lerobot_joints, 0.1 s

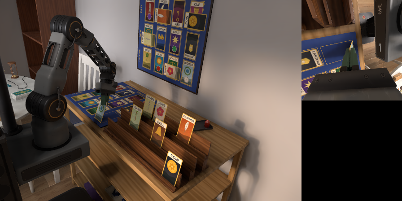R joints -21 21 117 -12 69 -66, 364 79 106, -35 -34 -88, -93 1 37, 0. Torso joints 432. Base. Camera -162 -832 635, 62 65 -44, 75 -66 6
{"j1.pos": -21.1, "j2.pos": 20.5, "j3.pos": 117.4, "j4.pos": -11.7, "j5.pos": 69.4, "j6.pos": -65.5, "grip.pos": 0, "t1.pos": 432.0, "forward.pos": 0.0, "left.pos": 0.0, "turn_left.pos": 0.0}

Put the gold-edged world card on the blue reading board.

{"j1.pos": -20.4, "j2.pos": 22.4, "j3.pos": 115.4, "j4.pos": -10.9, "j5.pos": 71.6, "j6.pos": -67.4, "grip.pos": 43, "t1.pos": 432.0, "forward.pos": -0.1, "left.pos": 0.0, "turn_left.pos": 0.0}
